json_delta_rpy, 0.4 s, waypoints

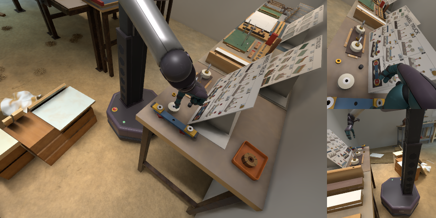R 530 -165 973, 0 0 -100, 18 98 0, 63, tips 15 8 125, 24 85 125, 7 86 126, -10 40 66, -21 39 60. Base. Camera 726 -534 1412, -39 49 -78, 62 77 17

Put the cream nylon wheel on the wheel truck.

{"arm": {"position": {"x": -1.4, "y": 0.9, "z": 1.2}, "rotation": {"roll": -0.1, "pitch": -0.1, "yaw": 0.0}, "thumb": {"thumb_x": 0.1, "thumb_y": 0.1, "thumb_z": 0.0}, "index": {"index_x": 0.0, "index_y": 0.8, "index_z": 0.0}, "middle": {"middle_x": -0.1, "middle_y": 0.4, "middle_z": 0.0}, "ring": {"ring_x": 0.0, "ring_y": 0.1, "ring_z": -0.4}, "little": {"little_x": -0.4, "little_y": 0.0, "little_z": -0.7}}, "base": {"forward": -62.7, "left": 19.9, "turn_left": 0.0}}
